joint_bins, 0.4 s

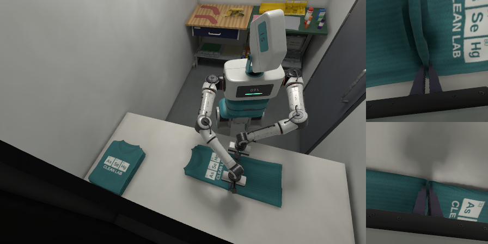R joints 86 17 -108 55 -82 72 -124, 589 -154 17, 0 0 -100, -31 -95 0, 7. L joints 89 -7 -111 79 93 -69 67, 401 -93 17, 1 -1 -100, -31 -95 0, 10. Torso joints 370. Base. Camera 934 -316 1218, -58 -10 -81, -2 99 -11

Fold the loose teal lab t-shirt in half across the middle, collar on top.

137 133 130 138 129 135 132 9 135 130 136 131 135 118 127 10 128 128 128 128
